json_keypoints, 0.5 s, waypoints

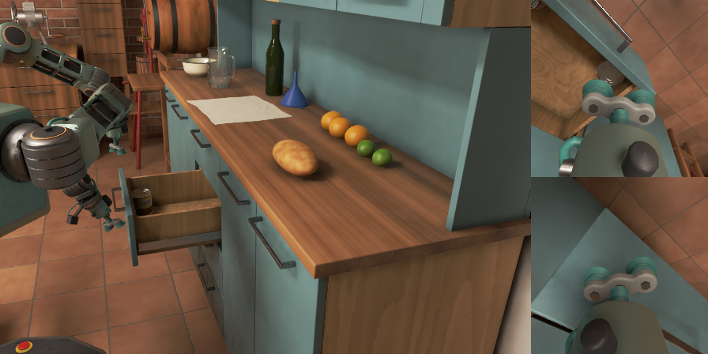R 445 -10 584, 36 -35 -87, -11 90 -41, 40. L 641 131 750, 7 -4 -100, 26 96 -2, 40. Camera -538 -982 1319, 84 39 -39, 43 -90 2
{"right": {"points": [402.0, 32.6, 688.4, 447.8, -36.8, 596.8, 441.4, 17.5, 572.1]}, "left": {"points": [633.2, 135.3, 869.8, 648.9, 159.7, 749.6, 633.2, 101.8, 750.8]}}

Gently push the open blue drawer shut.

{"right": {"points": [409.4, 20.2, 688.5, 455.5, -49.9, 597.7, 449.2, 4.2, 572.5]}, "left": {"points": [633.1, 135.2, 869.7, 648.9, 159.6, 749.5, 633.2, 101.7, 750.6]}}
